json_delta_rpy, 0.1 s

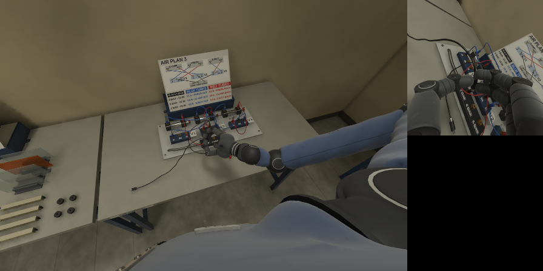R 591 -172 147, 77 49 -41, 63 -46 63, 2, tips 0 -15 159, 15 9 160, -15 12 161. Base. Head -16 53. Camera 124 -30 830, 57 -17 -80, -28 -96 0

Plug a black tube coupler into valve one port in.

{"arm": {"position": {"x": 20.1, "y": 14.8, "z": 0.6}, "rotation": {"roll": 7.0, "pitch": 1.5, "yaw": -1.0}, "grip": 0.00}}
